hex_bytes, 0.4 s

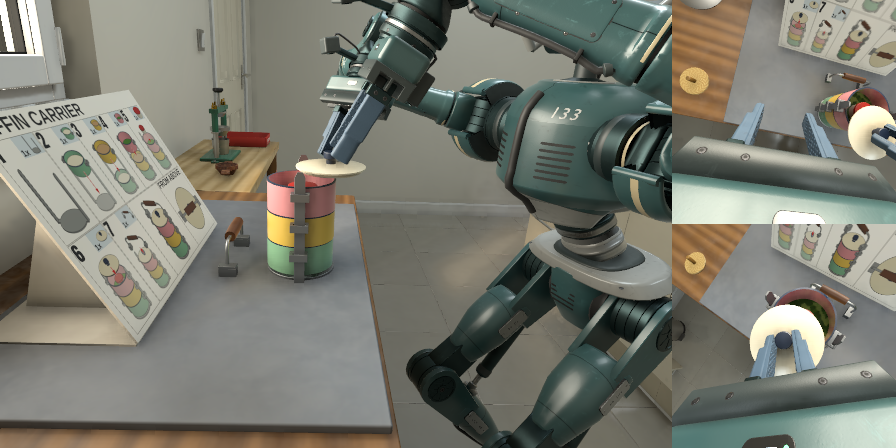R 0 139 717, -38 83 -41, -72 1 69, 23. L 11 94 519, -50 87 -2, -3 0 100, 55. Base. Camera 349, 1 34 94, 100 -4 0

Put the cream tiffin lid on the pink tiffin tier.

88A8D489D800800800FFF800800800800800800811800800800
